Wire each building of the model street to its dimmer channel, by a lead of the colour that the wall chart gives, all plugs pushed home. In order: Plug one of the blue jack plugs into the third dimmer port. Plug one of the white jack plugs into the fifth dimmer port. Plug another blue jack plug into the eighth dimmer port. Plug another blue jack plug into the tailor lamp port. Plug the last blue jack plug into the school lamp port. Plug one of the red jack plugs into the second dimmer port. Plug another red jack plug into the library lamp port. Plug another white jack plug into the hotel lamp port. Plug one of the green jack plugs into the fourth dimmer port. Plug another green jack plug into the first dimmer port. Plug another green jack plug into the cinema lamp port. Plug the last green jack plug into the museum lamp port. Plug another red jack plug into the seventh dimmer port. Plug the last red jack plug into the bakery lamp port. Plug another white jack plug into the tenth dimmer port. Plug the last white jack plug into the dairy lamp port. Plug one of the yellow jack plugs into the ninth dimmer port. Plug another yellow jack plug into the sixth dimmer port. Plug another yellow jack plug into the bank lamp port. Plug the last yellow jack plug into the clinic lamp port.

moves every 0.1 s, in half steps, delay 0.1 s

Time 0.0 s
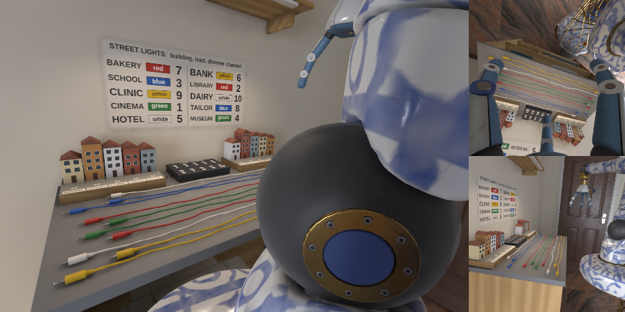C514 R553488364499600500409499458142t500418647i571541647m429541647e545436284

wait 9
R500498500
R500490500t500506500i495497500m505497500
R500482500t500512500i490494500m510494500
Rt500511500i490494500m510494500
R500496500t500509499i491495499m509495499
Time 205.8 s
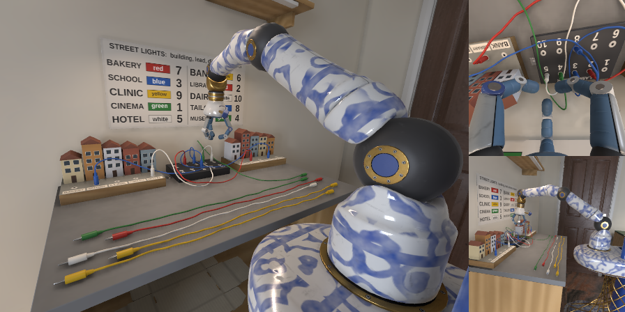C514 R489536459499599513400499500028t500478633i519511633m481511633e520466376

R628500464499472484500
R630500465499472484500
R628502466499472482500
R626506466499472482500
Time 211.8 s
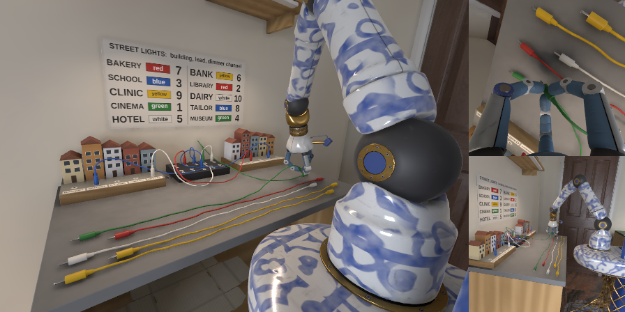C514 R565560437524596517421529446008t500487639i512504632m489503632e542447365

Rt500506498m517495487
Ri485495490m517495488
hold
hold
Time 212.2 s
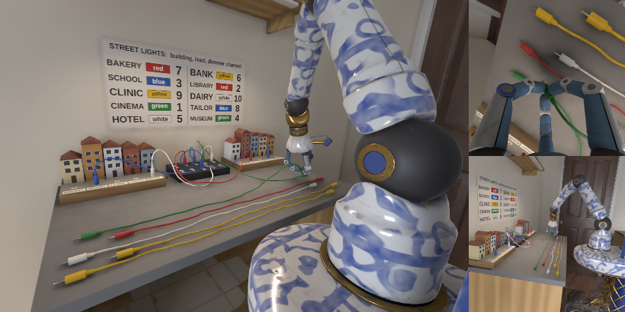C514 R565560437524596517421529446008t500488640i512504632m489503633e542447365

hold
R486490501502504502500
R469480503503510505500
R444462504504516511500
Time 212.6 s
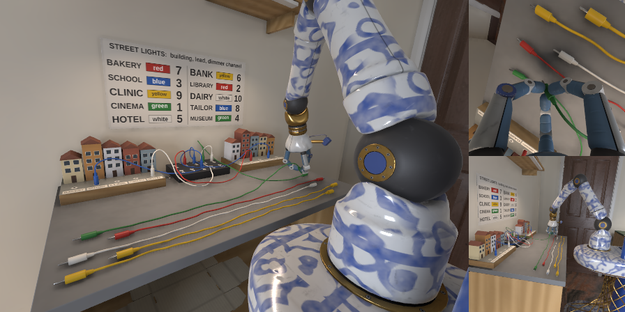C514 R561558437523596517419529449008t500488640i512504632m489503633e541446364

R422448506505522515500
R403436507507526519500
R391434509508530522500
R384440510508534524500
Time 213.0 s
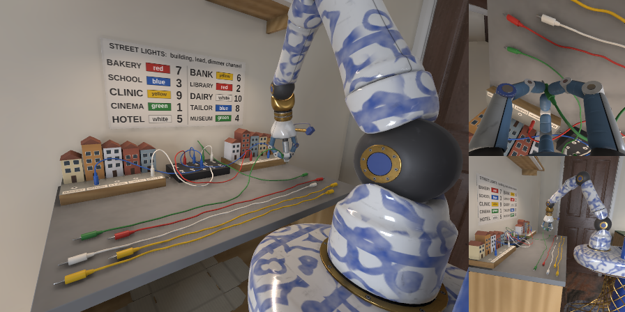C514 R545547439515597519409521464008t500488640i512504632m489503633e539444359

R378450510506534523500
R374462512506534525500
R372474511503534527500
R370486511503534527500
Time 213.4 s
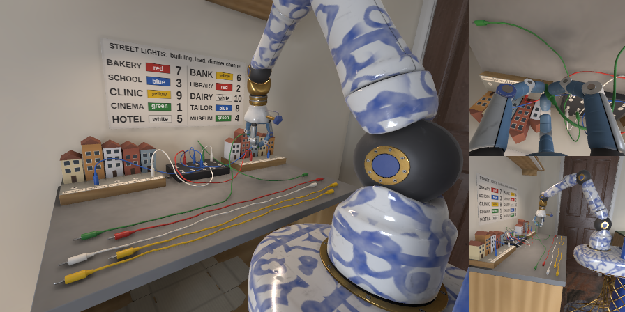C514 R518537441503598521401506489008t500488640i512504632m489503633e535443355

R368496511503534527500
R368502511501536529500
R370502511499536528500e449530513
R370502513499534528500
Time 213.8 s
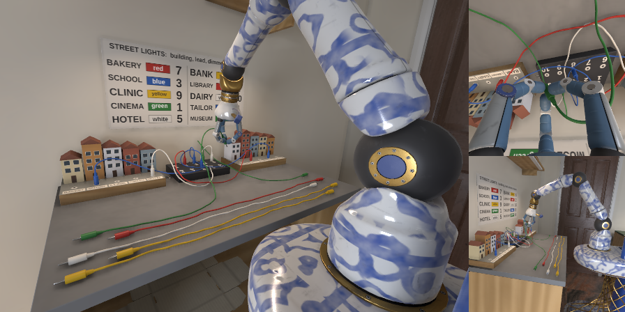C514 R490536443491597522402487516008t500488640i512504632m489503633e526448358

R368500513499534528500
R368502513499534528500
R374508512497532528500
R391532509495530528500
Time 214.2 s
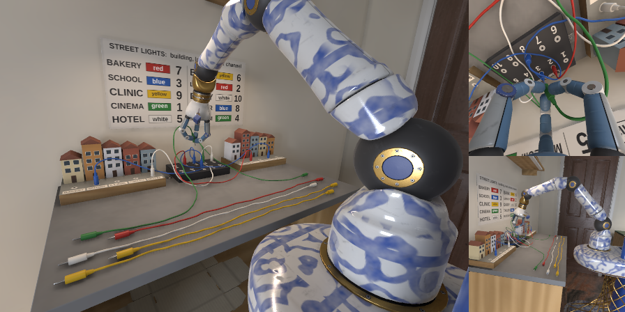C514 R458537446477594524415468543008t500488640i512504632m489503633e512459362

R417558509496526524500
R452568506499518516500
R481564503500510510500
R500544502
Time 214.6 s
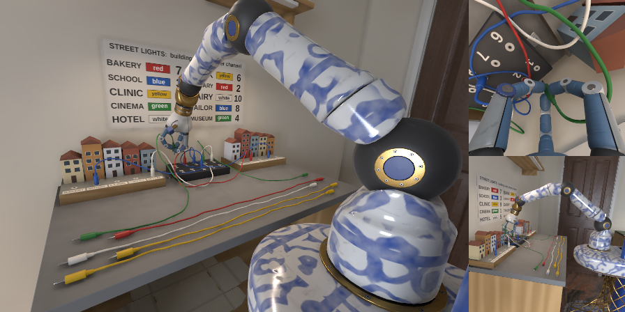C514 R445548447470592526426461555008t500488640i512504632m489503633e506465365

R504524503
hold
R502502500
R502500500500500502500
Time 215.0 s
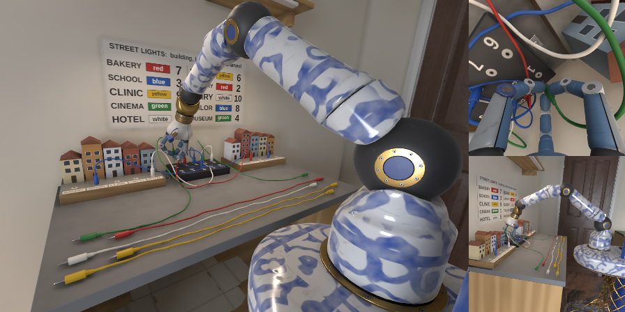C514 R445552447469591526427459555008t500488640i512504632m489503633e506467366

hold
hold
hold
R500504498
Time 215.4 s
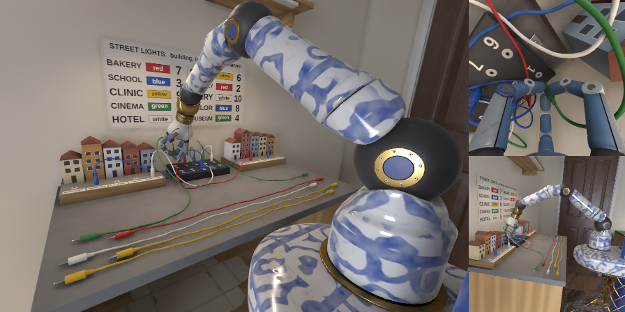C514 R446552447468591526428459555008t500488640i512504632m489503633e506467366

R503508494
R504512491
R504514491500500502500
R503514496
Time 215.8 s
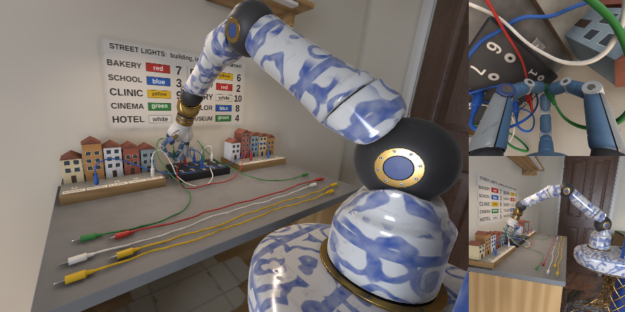C514 R446554446468591526428459555008t500488640i512504632m489503633e506466366

R501510506
R498508510
R499508508
R499508504
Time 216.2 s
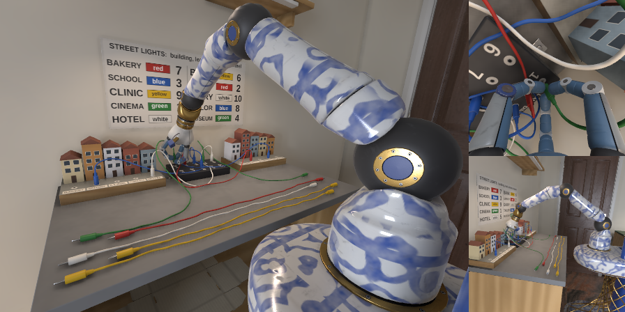C514 R446557447468591526428459556008t500488640i512504632m489503633e506468367

R500510502
R500512500
R500512500
R500514498
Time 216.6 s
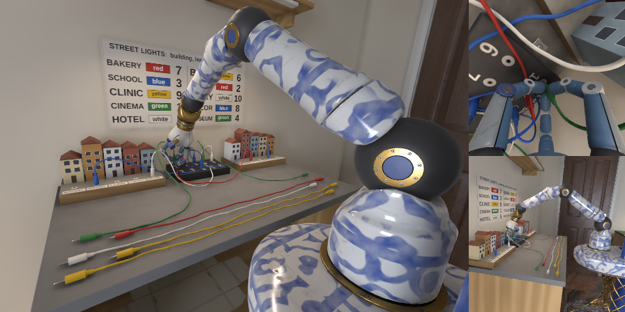C514 R446558447467591526428458555008t500488640i512504632m489504633e506468368

R500514498
hold
hold
R500504500t500502493i495500501m503501500
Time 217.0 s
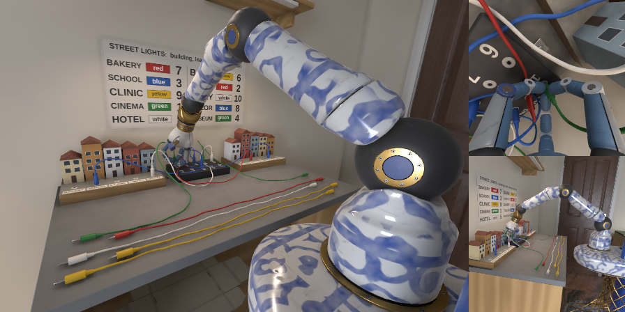C514 R446559447467591526428458555008t500489639i512504632m489504633e506469368

R500500500t500496492i500504501m498504500
R500498500t500490491i505507500m492508499
Rt500488493i506508499m492509499
R500494502495500493500t500490496i506507499m493506499
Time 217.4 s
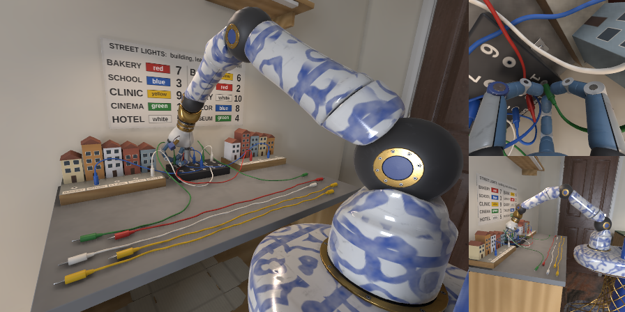C514 R446559447468591526428458555018t500483631i515509633m485509632e506469368

R498490502490500486500t500494499i502501500m498501501
R496484501487500479500t500498501
R495480503484500475500t500503504m501498501
R497482504486500475500t500504504i499498500
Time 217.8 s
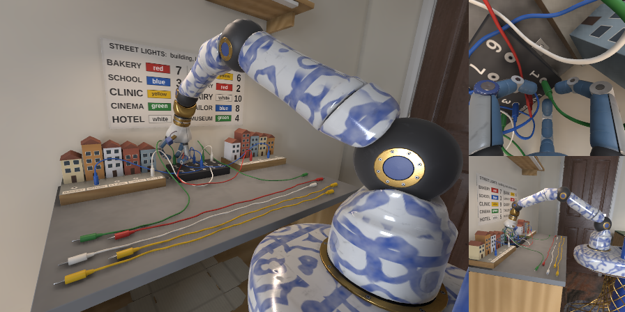C514 R446555447480597517423474558028t500476630i518511632m482511633e502477370

R498488502489502480500t500504503m501499500
R498492500494502489500
hold
R502500500
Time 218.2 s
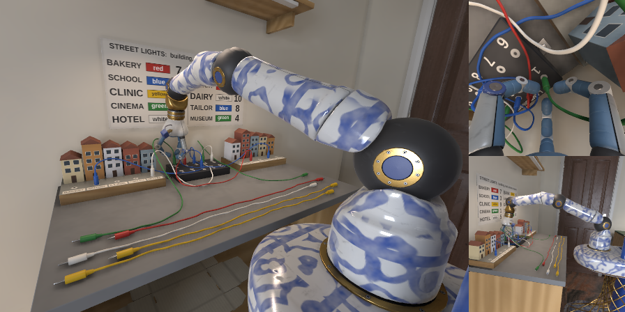C514 R446554447490599512421485560024t500480633i517510632m482510633e500485374

hold
hold
hold
R500498498498498500500t500501500i499499500m502499500
Rt500504500i496498500m505497500
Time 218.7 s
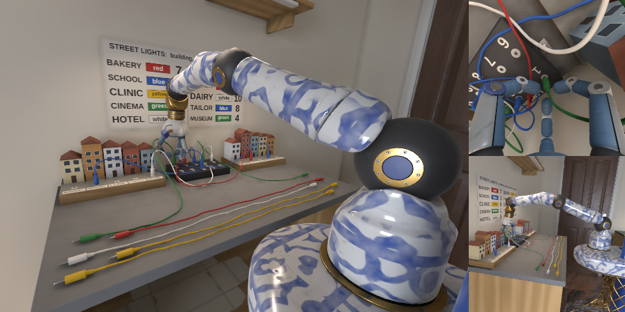C514 R446554447490599512421485560024t500480633i517510632m482510633e500485374

R500500500
R500500500500500502500t500504500i496498500m505497500
R500500500t500504500i496498500m505497500
R500502500t500504500i496498500m505497500
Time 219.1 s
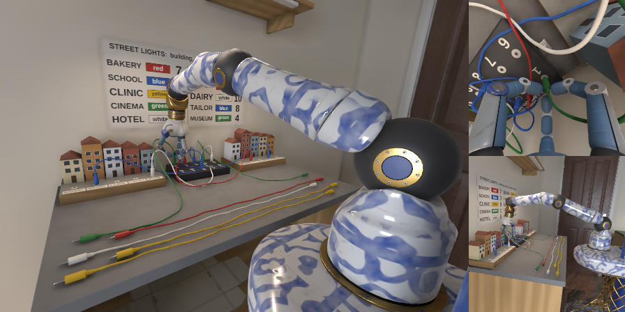C514 R446554447489599511421485560014t500484633i513507632m488507633e500485374

Rt500504500i496498500m505497499
R500504500t500504500i496498500m505497499
R500506500t500504500i496497500m505497500
R500510500t500505500i501500500m500501500
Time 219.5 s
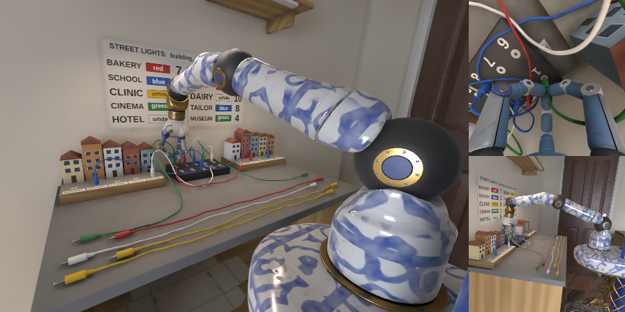C514 R446554447489599511421485559004t500489632i509505633m493504633e500485375

R500516500t500503498i495497497m505498497
R500520500t500509494i487492490m513492489
R498522500t500513490i479487482m520487481
R500524500t500515489i478487480m521487480
